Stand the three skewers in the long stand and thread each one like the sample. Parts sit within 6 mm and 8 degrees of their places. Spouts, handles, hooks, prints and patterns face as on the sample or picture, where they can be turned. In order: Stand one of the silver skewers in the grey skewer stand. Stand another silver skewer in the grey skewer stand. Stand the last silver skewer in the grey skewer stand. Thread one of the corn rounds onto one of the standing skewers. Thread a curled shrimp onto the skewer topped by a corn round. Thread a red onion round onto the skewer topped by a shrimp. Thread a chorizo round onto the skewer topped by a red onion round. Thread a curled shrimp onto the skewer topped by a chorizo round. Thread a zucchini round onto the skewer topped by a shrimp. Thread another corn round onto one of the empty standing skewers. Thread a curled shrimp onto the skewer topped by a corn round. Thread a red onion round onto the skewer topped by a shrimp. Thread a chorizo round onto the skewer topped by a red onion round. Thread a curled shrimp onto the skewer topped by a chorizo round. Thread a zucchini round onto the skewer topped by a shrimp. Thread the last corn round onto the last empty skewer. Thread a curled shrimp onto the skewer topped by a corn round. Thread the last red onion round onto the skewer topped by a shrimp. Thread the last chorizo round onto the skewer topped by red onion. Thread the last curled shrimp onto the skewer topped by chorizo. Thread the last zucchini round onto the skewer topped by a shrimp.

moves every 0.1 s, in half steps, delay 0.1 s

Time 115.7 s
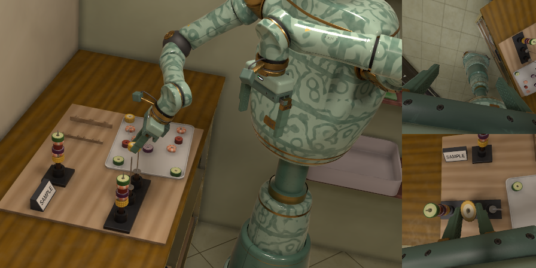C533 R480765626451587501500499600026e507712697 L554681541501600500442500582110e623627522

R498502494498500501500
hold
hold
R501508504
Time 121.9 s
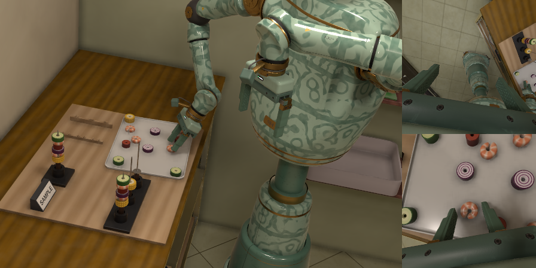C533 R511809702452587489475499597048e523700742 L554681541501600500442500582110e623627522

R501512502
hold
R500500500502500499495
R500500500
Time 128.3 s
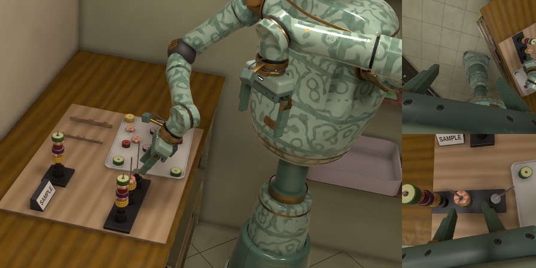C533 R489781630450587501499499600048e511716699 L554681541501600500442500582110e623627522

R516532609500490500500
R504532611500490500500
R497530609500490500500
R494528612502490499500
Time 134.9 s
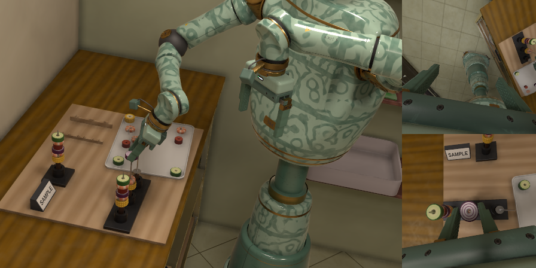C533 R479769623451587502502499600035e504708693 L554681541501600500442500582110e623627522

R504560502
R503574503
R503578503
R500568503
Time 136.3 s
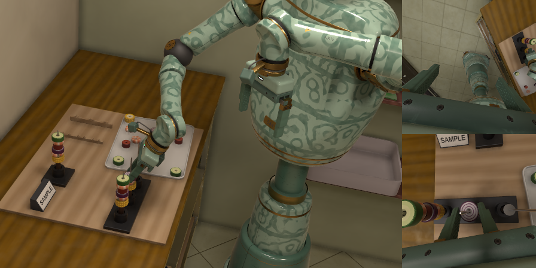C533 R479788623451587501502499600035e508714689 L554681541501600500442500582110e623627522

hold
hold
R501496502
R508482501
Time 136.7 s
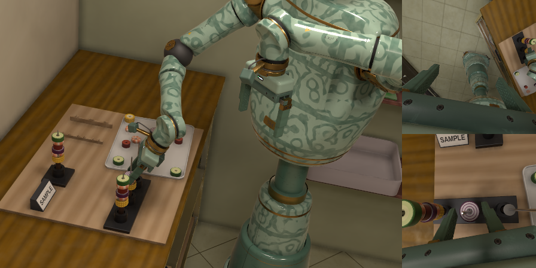C533 R479788623451587502502499600048e508714689 L554681541501600500442500582110e623627522

R520466502
R536452512500498500500
R549448527
R550472557500494500500
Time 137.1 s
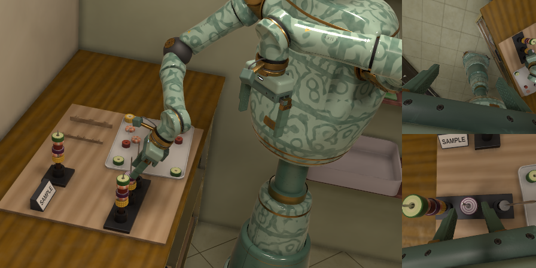C533 R483782624451587501501499600048e508713692 L554681541501600500442500582110e623627522

R542504585500492500494
R526528600500492500500
R510536603500492500494
R492536603502490499500
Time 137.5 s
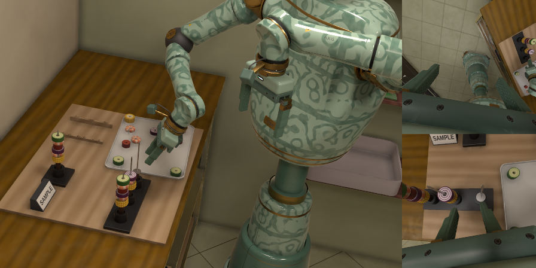C533 R492780640451587498496500600042e509711708 L554681541501600500442500582110e623627522

R475532601502490499500
R463528599500490500500
R458528597500492500500
R457528598500492500500
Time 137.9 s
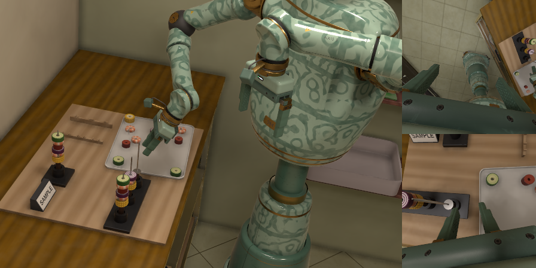C533 R488787661451587495489499599038e510703725 L554681541501600500442500582110e623627522

R456526597500492500500
R456526597500490500500
R457528595500490500500
R460534593500492500500
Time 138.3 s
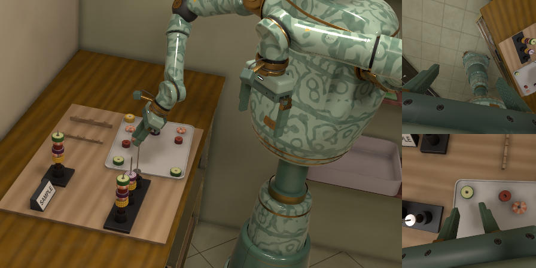C533 R478793682451587492483499598038e512694735 L554681541501600500442500582110e623627522

R466540588500492500500
R477538563500492500500
R488532539
R497518515500498500500
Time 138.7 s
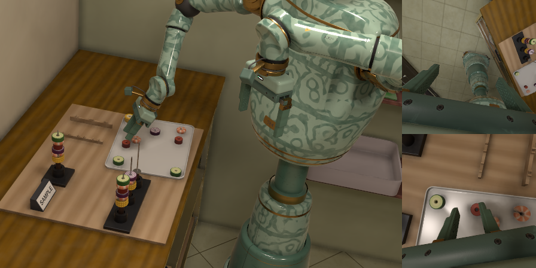C533 R471801699452587489476499597038e514692739 L554681541501600500442500582110e623627522

R501506504
hold
hold
R500506500
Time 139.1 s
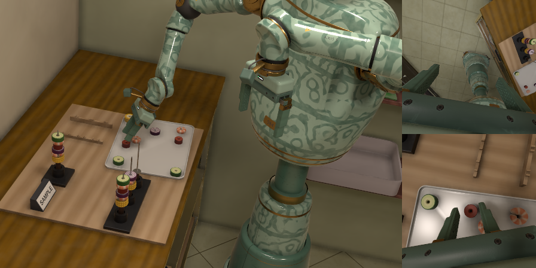C533 R470803701452587489475499597038e514693738 L554681541501600500442500582110e623627522

R500516500
R500528500
R502536499
R503530500
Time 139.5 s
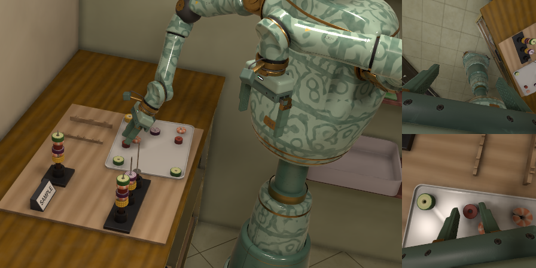C533 R470807701452587488475499597038e515696737 L554681541501600500442500582110e623627522

R503520500
R500508500
hold
hold
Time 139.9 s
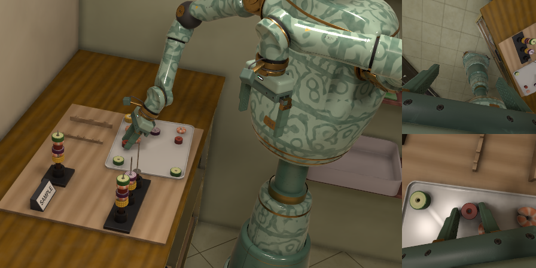C533 R470811701452587489475499597038e515700735 L554681541501600500442500582110e623627522

R500500500500500500497
R500500500498500501497
R500500500498500501497
R501500502500500500500
R500500500500500500497
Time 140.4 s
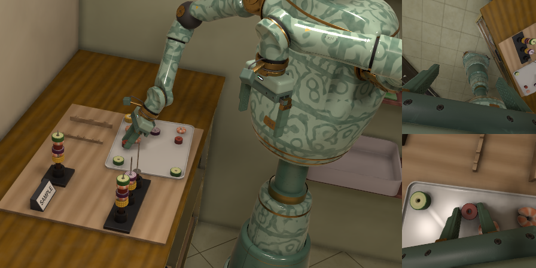C533 R470811701452587488475500597032e516700735 L554681541501600500442500582110e623627522

R500500500
R502500499500500500497
hold
R501500502500500500497
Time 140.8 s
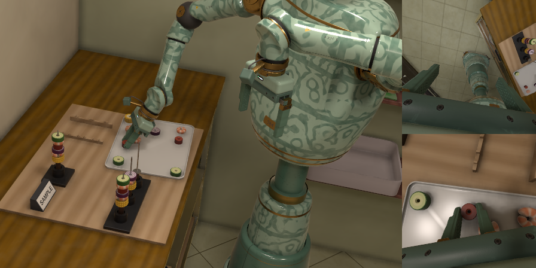C533 R470811701452587488476500597027e516700735 L554681541501600500442500582110e623627522

hold
R501500502500500500497
R500500500500500500497
R500500500500500500497
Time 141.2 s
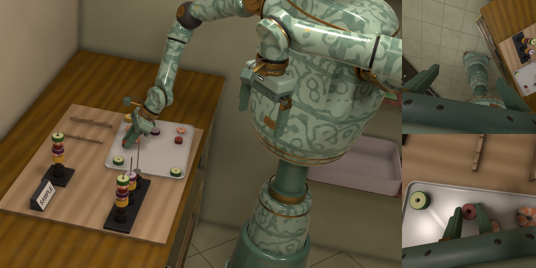C533 R470812701452587488475500597025e516700735 L554681541501600500442500582110e623627522

R500500500500500500497
R500500500500500500497
R500490500500500500497
R500472500500500500497
R501450489500500500497e485460513
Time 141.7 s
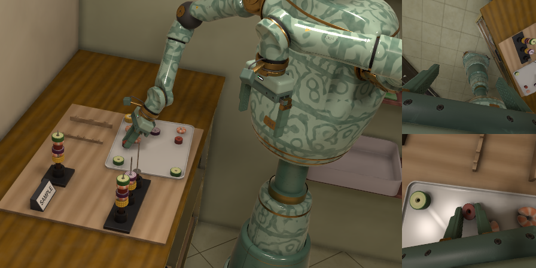C533 R470811701452587488476500597023e516700735 L554681541501600500442500582110e623627522

R504432468500502500497
R506422445500502500497
R508424428500502500497
R509426417500502500497
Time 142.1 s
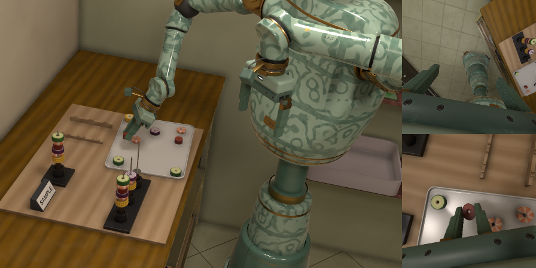C533 R471798695451587489476499597022e513691738 L554681541501600500442500582110e623627522

R509428417500504500497
R509430417500504500497
R511430416500502500497
R511430416500502500497
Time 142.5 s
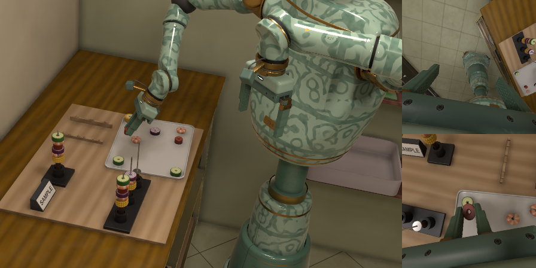C533 R473783678451587490479499598022e510688736 L554681541501600500442500582110e623627522

R511428416499502498497
R510434411499504498497
R511442407500504500497
R510456403500502500497
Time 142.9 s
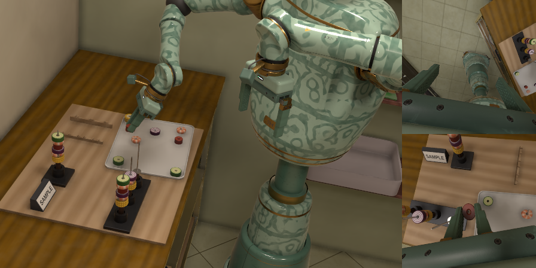C533 R475768660452587491481500598022e505689729 L554681541501600500442500582110e623627522

R511474397500502500497
R511492395500504500497
R513506393501504502497
R513512409500502500497
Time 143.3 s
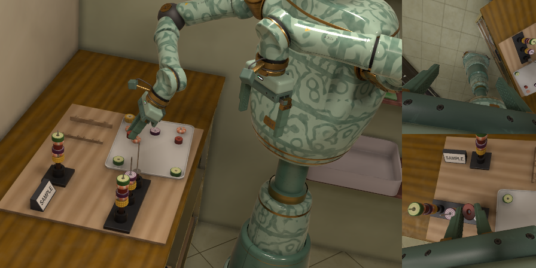C533 R477763638452587492483500599022e500697712 L554681541501600500442500582110e623627522

R510508434498502501497e497516434
R506504464498500501497
R503502487500500500497
R500500500500500500497
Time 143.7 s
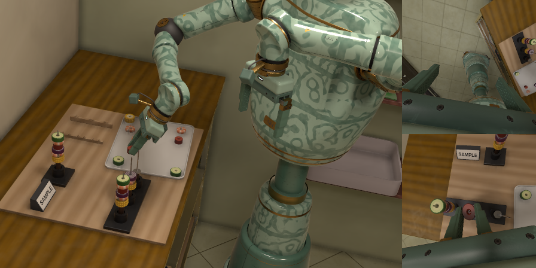C533 R479765623451587493484499599022e500701697 L554681541501600500442500582110e623627522

R498500501500500500497
R500500500500500500497
R503500500500500500497
R503498500498500501497
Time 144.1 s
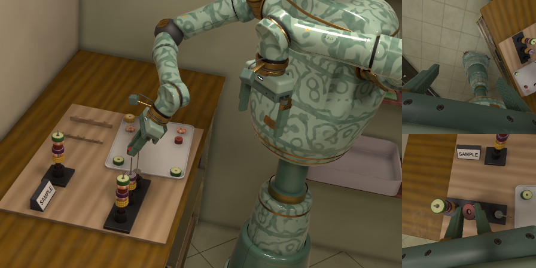C533 R479765623451587493484499599022e500701696 L554681541501600500442500582110e623627522

R501498502500500500497
R498504501500500500497
R498512501500500500497
R501520502500500500497
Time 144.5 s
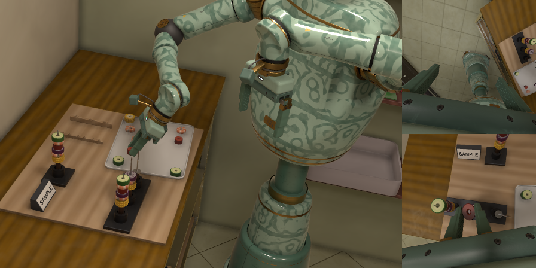C533 R479765623451587493484499599022e500702696 L554681541501600500442500582110e623627522

R501522502500500500497
R501526502500500500497
R500528500500500500497
R501534502500500500497
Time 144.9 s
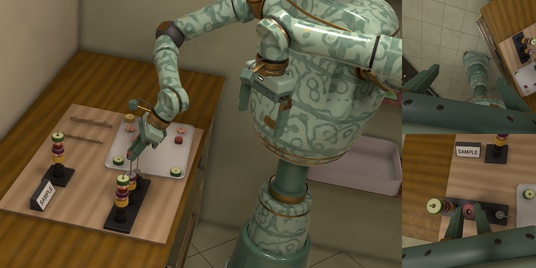C533 R479769623451587493484499599022e501703696 L554681541501600500442500582110e623627522

R501538502499500498497
R501538502
R501538502502498499497
R503538503502498499497
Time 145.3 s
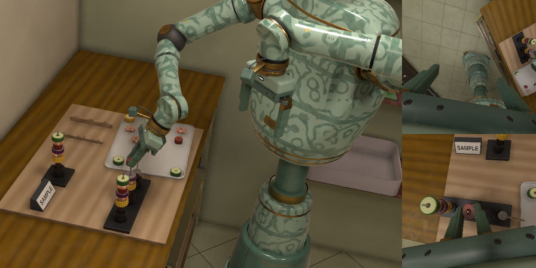C533 R479775623451587492485500599022e502706695 L554681541501600500442500582110e623627522

R501538502500500500497
R501536502499502498497
R501532502500500497497
R501524504502500499497
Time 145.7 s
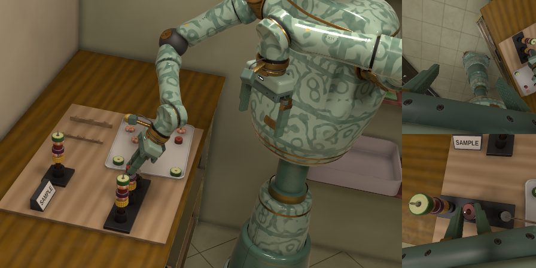C533 R479782623451587492484500599022e504708694 L554681541501600500442500582110e623627522

R500514503500500500497
R501508502
hold
hold
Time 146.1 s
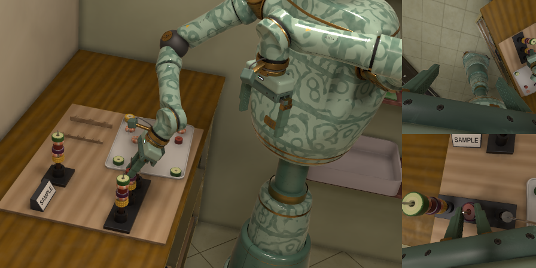C533 R479784623450586492484500599022e504709693 L554681541501600500442500582110e623627522

R501504502500500497497
R501500502500500497526
hold
hold
hold
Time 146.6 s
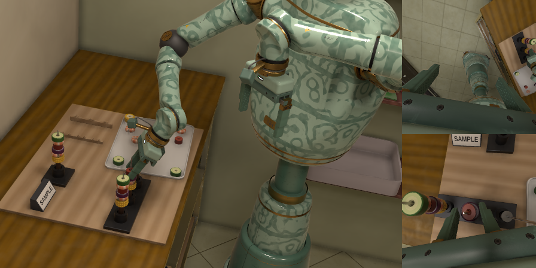C533 R479785623451587492484500599048e504709693 L554681541501600500442500582110e623627522

R503496500
R510482502
R521464506
R537450519500502500500
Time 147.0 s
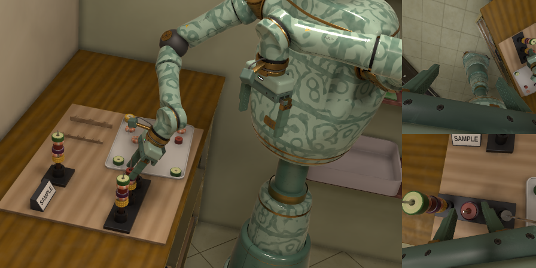C533 R480783623451587492484500599048e504708694 L554681541501600500442500582110e623627522

R549450537500506500500
R551476564500510500500
R544510591501514502500
R529534606503516500500
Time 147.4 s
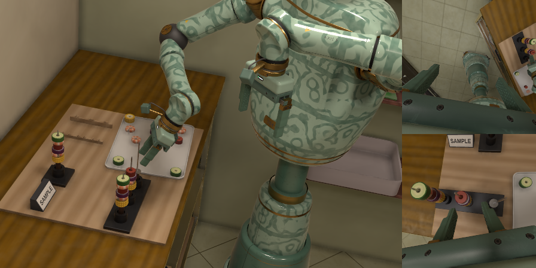C533 R489774631451587494488500599048e504707702 L554681541501600500442500582110e623627522

R510540609502516499500
R493540610500516500500
R483536611500514500500
R474534610500514500500
